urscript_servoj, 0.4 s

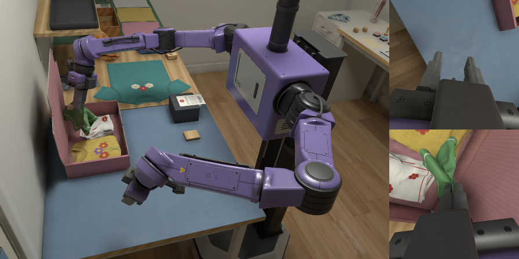R joints 76 34 114 66 -74 -92 -77, 686 -203 170, 29 27 -92, 68 62 39, 5. L joints 100 64 79 97 -51 -72 15, 572 254 187, 24 -42 -87, -57 -79 22, 39. Torso joints 730. Base. Camera 632 825 896, -28 -71 -64, -95 31 7
servoj([1.3227, 0.6013, 1.9963, 1.1554, -1.2891, -1.6144, -1.3439]) # right
rq_move(243) # right
servoj([1.7412, 1.1190, 1.3710, 1.6855, -0.8854, -1.2629, 0.2564]) # left
rq_move(149) # left
set_torso([0.730])
set_base([0.000, 0.000, 0.0000])

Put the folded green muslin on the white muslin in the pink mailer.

servoj([1.3124, 0.5951, 1.9989, 1.1377, -1.2955, -1.5888, -1.3962]) # right
servoj([1.7403, 1.1185, 1.3712, 1.6837, -0.8841, -1.2631, 0.2546]) # left
set_base([0.000, 0.000, 0.0001])
